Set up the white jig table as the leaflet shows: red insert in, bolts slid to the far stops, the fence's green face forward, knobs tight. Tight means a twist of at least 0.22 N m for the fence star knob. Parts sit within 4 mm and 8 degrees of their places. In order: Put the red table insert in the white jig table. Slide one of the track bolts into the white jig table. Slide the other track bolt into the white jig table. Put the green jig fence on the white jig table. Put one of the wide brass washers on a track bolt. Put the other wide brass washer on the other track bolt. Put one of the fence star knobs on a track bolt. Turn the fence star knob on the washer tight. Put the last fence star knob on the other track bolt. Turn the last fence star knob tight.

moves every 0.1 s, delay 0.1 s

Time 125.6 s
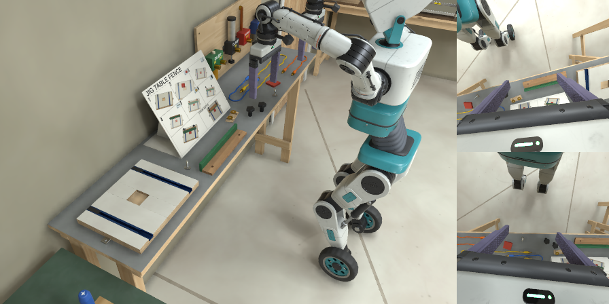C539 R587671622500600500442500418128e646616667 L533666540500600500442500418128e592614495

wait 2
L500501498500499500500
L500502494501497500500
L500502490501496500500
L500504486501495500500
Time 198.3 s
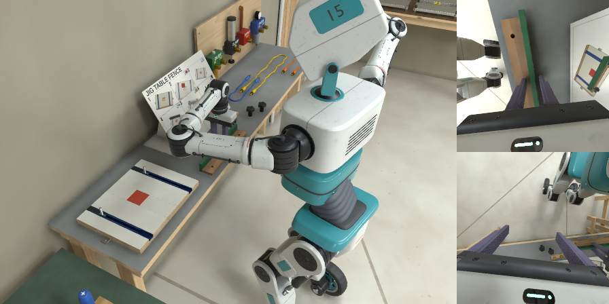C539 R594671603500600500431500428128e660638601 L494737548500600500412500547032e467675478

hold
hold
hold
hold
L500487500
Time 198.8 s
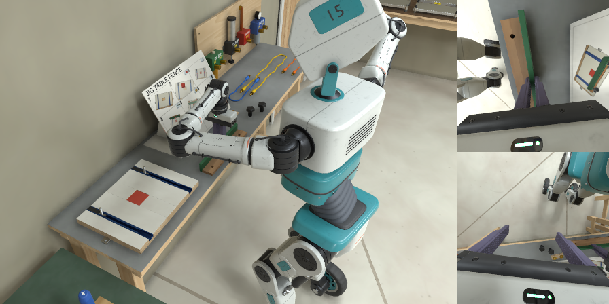C539 R594671603500600500431500428128e660638601 L494737548500600500412500547011e467675478

L499472500500499500500
L498459497500496500500e498478499
L494454491500490500500e498476495
L487463482500480500500e495481483
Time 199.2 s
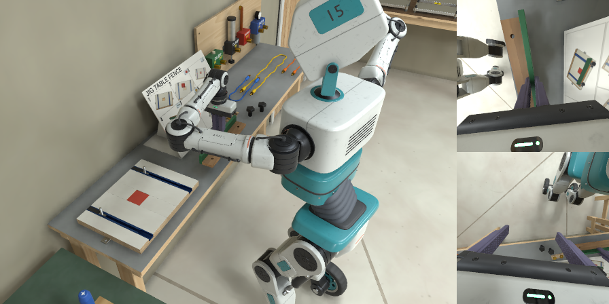C539 R594671603500600500431500428128e660638601 L492721546500600500408500540011e466667477

L481478475500471500500
L480490470499467499500
L482496468499467499500
L487500466500467500500
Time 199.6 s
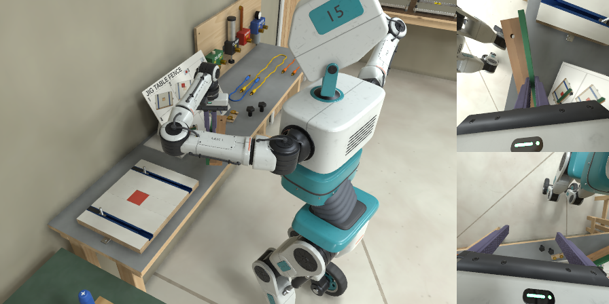C539 R593671603500600500431500428128e660638601 L484715533500600500400500493011e463664463

L490500464500466500500
L493499462499466500500
L494499461499466499500e502497463
L494500462499466499500e504496461
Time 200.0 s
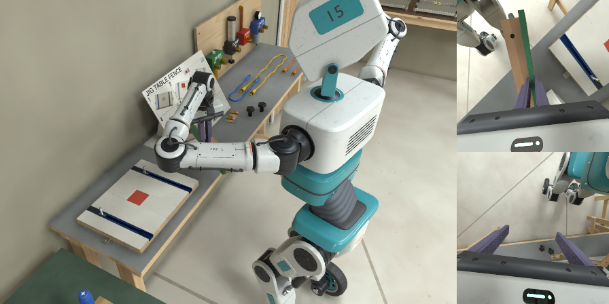C539 R594671603500600500431500428128e660638601 L481715517500600501418500443011e463664445

L490500464499466500500
L477499473499468500500
L463499483500469499500
L454500490500470500500
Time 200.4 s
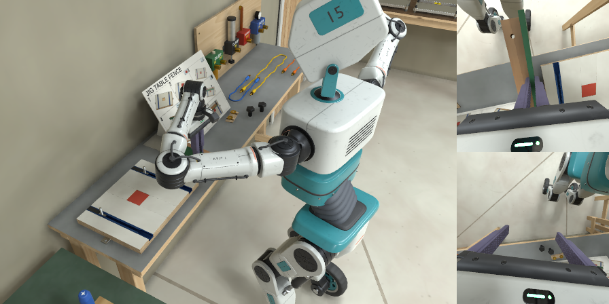C539 R594671603500600500431500428128e660639601 L471715504500600500456500410011e466665431

L449500493500472501500
L448499492500471501500
L450499489500469500500
L454500485500467501500
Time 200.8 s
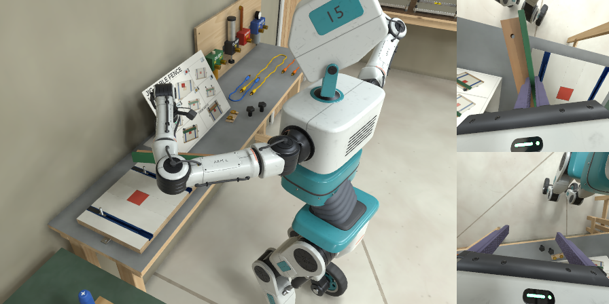C539 R594671603500600500431500428128e660639601 L448715500501600500501500400011e466666429

L459500482500467501500e502497494
L464499479500467501500
L467499476499466501500
L468500475499466501500
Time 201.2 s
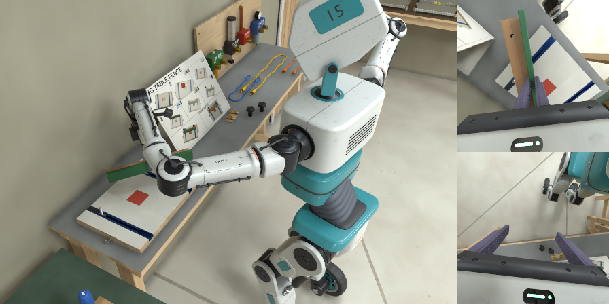C539 R594671603500600500431500428128e660638601 L432715490501600500552499414011e467665427

L469500476500467501500
L471503478500469501500
L475508480500472501500
L485516488500483501500
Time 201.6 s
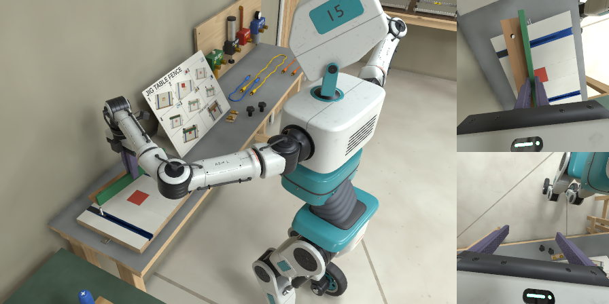C539 R593671603500600500431500428128e660638601 L419717480500600500586500449011e467666425

L495520496
L500514500500500500500
hold
hold
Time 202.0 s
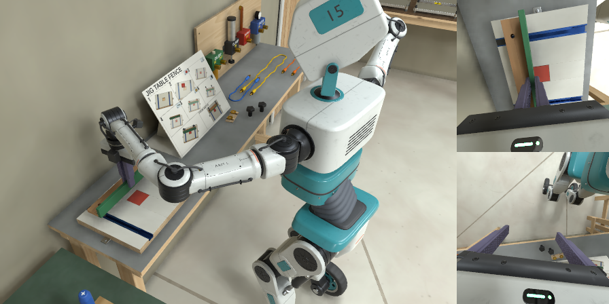C539 R593671603500600500431500428128e660638601 L418723479500600500588500453011e468668424

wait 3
L500501499500500501500
L499503499
L499504499
L500504500
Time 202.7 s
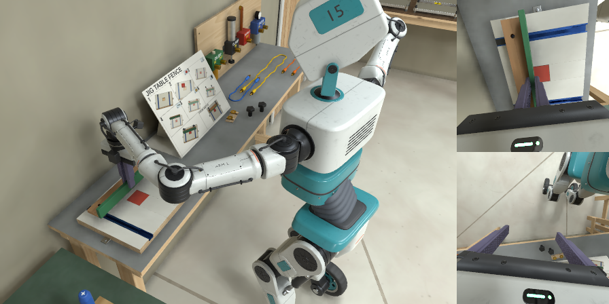C539 R594671603500600500431500428128e660638601 L418724479500600500588500453011e468668424

L500504500
L500504500
L500504500
L500504500
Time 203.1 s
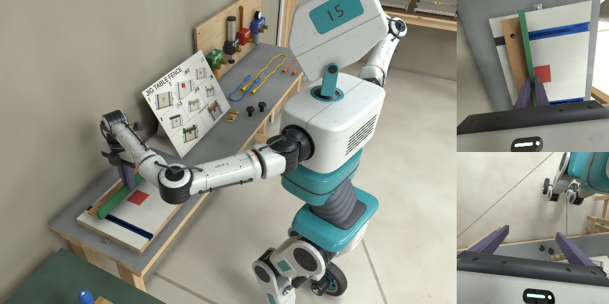C539 R593671603500600500431500428128e660638601 L418726479500600500588500453011e468669424

hold
hold
hold
L501504500
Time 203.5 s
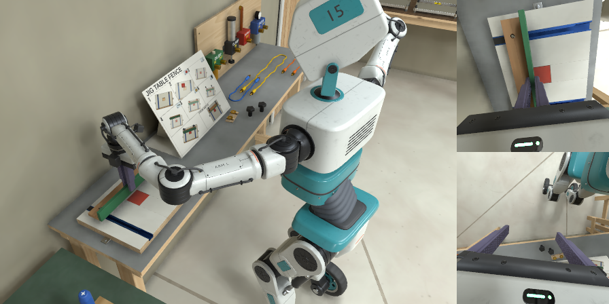C539 R593671603500600500431500428128e660638601 L418727479500600500588500453011e468669424

L501508500
L500508500
L500506500e500499499
L500503500e499497500
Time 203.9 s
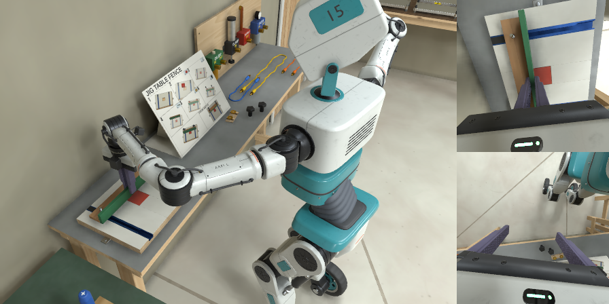C539 R593671603500600500431500428128e660638601 L418731479500600500588500453011e468669423

hold
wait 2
L500500500500500500512
hold
hold
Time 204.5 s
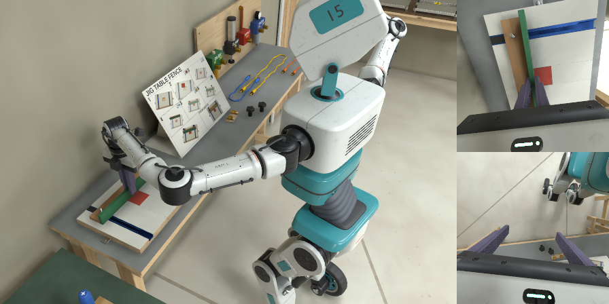C539 R594671603500600500431500428128e660638601 L418731478500600500588500453011e468669423

hold
hold
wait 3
L500486500
L502473502500501499519
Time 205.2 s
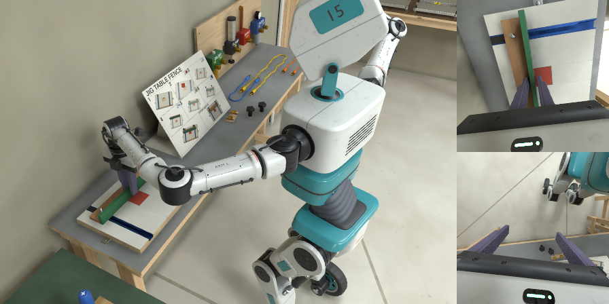C539 R593671603500600500431500428128e660638601 L418728478500600500588500453023e468668423

L511472513500504499500
L521479526500508500500
L529489535500512500500
L533496539500514500500
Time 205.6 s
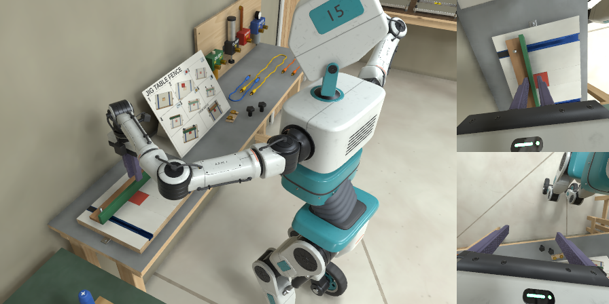C539 R594671603500600500431500428128e660638601 L426719489500600500582500443038e467667427

L534500541500515500500e495497518
L535501541500515499500
L535500541500514499500
L535501541500514499500
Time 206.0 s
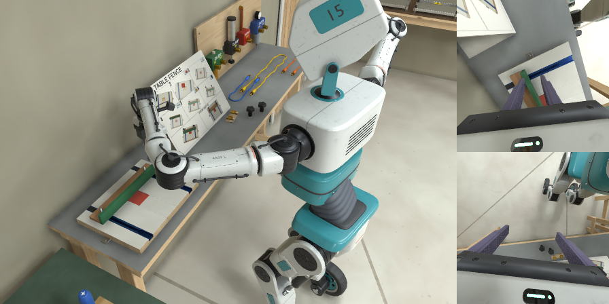C539 R594671603500600500431500428128e660638601 L441719507500600500567500426042e464666437

L534500542501515499500
L534500541501515500500
L535500541500514500500e499496535
L535500541500514500500e501496538
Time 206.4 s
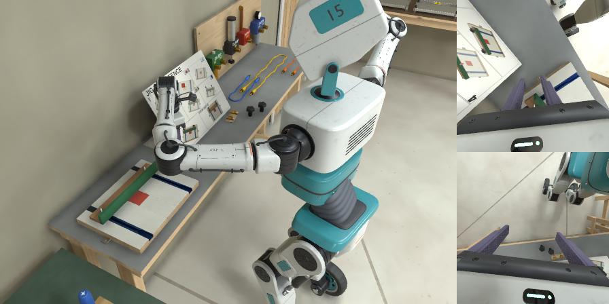C539 R594671603500600500431500428128e660638601 L457719526500600499548499412042e462666453

L534499542501514500500e503497539
L534500541501515499500
L534500541500515499500
L534501541500514500500
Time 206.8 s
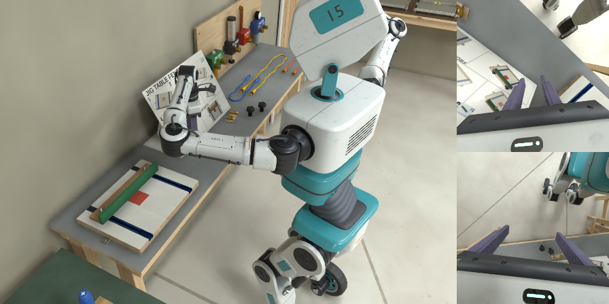C539 R594671603500600500431500428128e660638601 L472719545501600499527499404042e465665472

L533500540501514500500
L531500536501513500500
L524500528501510500500e513497528
L516500519501507500500e509495517
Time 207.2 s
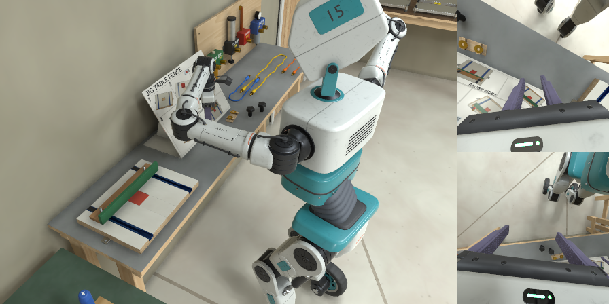C539 R594671603500600500431500428128e660638601 L485719560500600499508499400042e471664488

L508500510
hold
hold
hold
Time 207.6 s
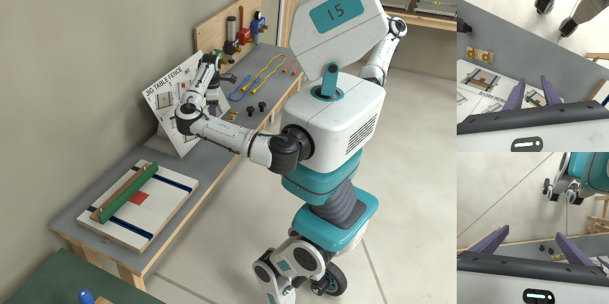C539 R594671603500600500431500428128e660638601 L487719563500600500506500400042e472663490

B502500496
B506500483
B512500465
R501501501 L501500502 B517499450
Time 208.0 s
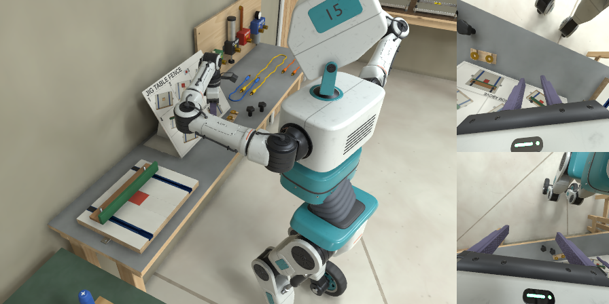C539 R598671604500600500427500432128e665638599 L489719570501600500500500400042e470663498

B520499441
B521499438
L500500500500501500500 B520499442
B517499451
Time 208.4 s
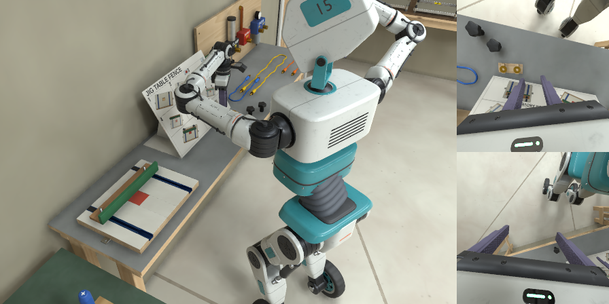C539 R613671608500600500416500446128e678638590 L500719595501600500481500402042e469663528

B512499464
B506500481
L499499498
R499499499
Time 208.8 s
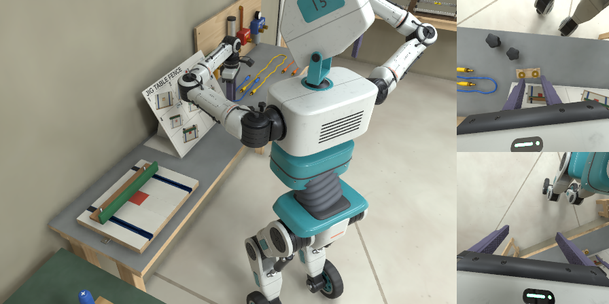C539 R620671608500600500412499452128e683638586 L506719603500600500474500403042e470663539

R499499500 L499500499500499500500
hold
hold
hold
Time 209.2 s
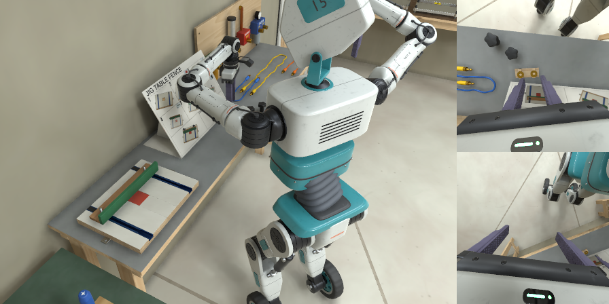C539 R619671608500600500412500452128e682638587 L505719603500600500475500403042e469663538

L499501499500503500500
L497504498500505500500
L497514498501505500500
L498524499501504500500
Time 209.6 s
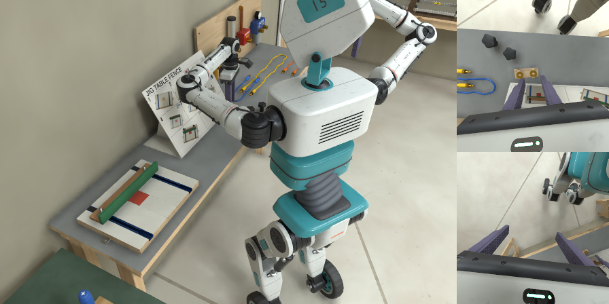C539 R619671608500600500412500452128e682638587 L505722602500600500470500405042e468665537

L499524499
L500518500
L500509500
hold
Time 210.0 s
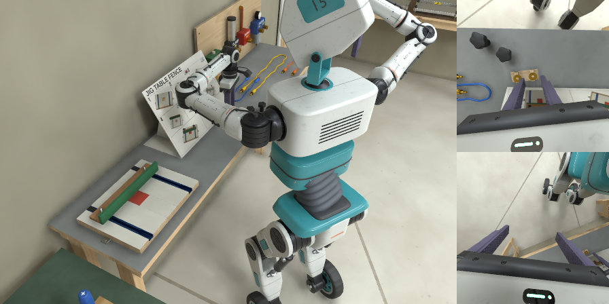C539 R619671608500600500412500452128e682638587 L504730602500600500468500405042e468669537

L500500500
hold
L500502500500500500494
L500510500499500501500
L500518500
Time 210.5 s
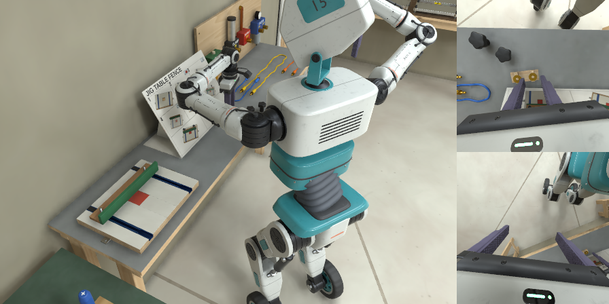C539 R619671608500600500412500452128e682638587 L504732602500600500468500405042e468670537

L500519500
L500515500
L500509500
hold
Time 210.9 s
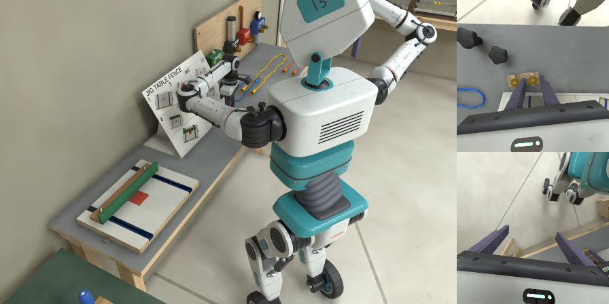C539 R619671608500600500412500452128e682638587 L504739602499600499468499405036e468673537

hold
L500499500500500500464
hold
hold
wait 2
